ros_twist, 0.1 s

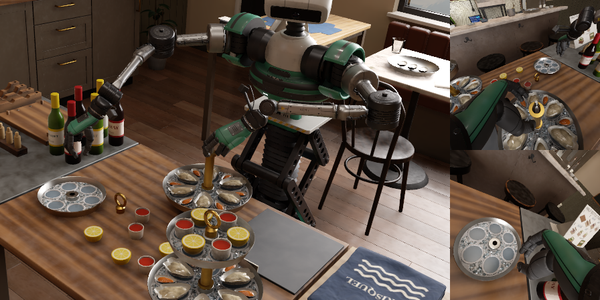R 659 -370 137, -1 0 -100, 87 -50 -1, 16, tips 15 31 124, 24 62 125, 7 62 125, -10 40 66, -21 39 60. L 450 22 229, -13 -46 -88, -97 25 2, 50, tips 15 -14 125, 24 -80 125, 6 -79 125, -10 -40 66, -21 -39 60. Base. Camera 1738 945 1061, -73 -50 -46, -60 79 9

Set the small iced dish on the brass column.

right_twist: {linear: {x: 0.000, y: 0.000, z: 0.000}, angular: {x: 0.00, y: 0.00, z: 0.00}}
right_gripper: {position: 0.016}
right_thumb: {thumb_x: 0.000, thumb_y: 0.000, thumb_z: 0.000}
right_index: {index_x: 0.000, index_y: 0.000, index_z: 0.000}
right_middle: {middle_x: 0.000, middle_y: 0.000, middle_z: 0.000}
right_ring: {ring_x: 0.000, ring_y: 0.000, ring_z: 0.000}
right_little: {little_x: 0.000, little_y: 0.000, little_z: 0.000}
left_twist: {linear: {x: 0.009, y: 0.026, z: 0.046}, angular: {x: 0.00, y: 0.00, z: 0.00}}
left_gripper: {position: 0.051}
left_thumb: {thumb_x: 0.000, thumb_y: 0.000, thumb_z: 0.000}
left_index: {index_x: 0.000, index_y: 0.000, index_z: 0.000}
left_middle: {middle_x: 0.000, middle_y: 0.000, middle_z: 0.000}
left_ring: {ring_x: 0.000, ring_y: 0.000, ring_z: 0.000}
left_little: {little_x: 0.000, little_y: 0.000, little_z: 0.000}
cmd_vel: {linear: {x: 0.000, y: 0.000}, angular: {z: 0.00}}
